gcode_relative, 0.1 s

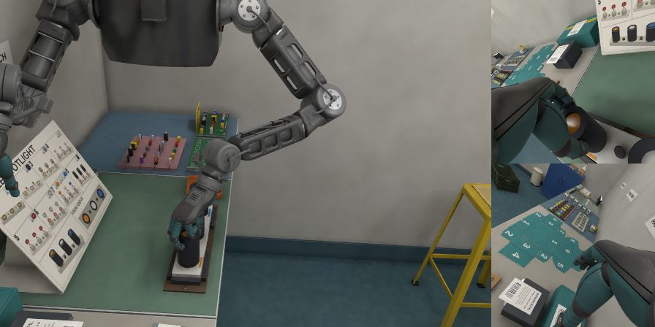R 679 -162 1163, 0 0 -100, 100 0 0, 96, tips 15 -12 123, 21 106 124, 4 106 125, -13 107 122. L 436 130 930, 0 1 -100, -79 61 1, 49, tips 15 -12 124, 24 -77 125, 6 -75 125, -11 -43 56. Base. Camera 1300 267 1626, -88 0 -48, -3 100 5

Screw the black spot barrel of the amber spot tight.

T2 G91 G1 X0.0 Y0.0 Z0.0 A-0.1 B0.0 C-8.8 S33.8
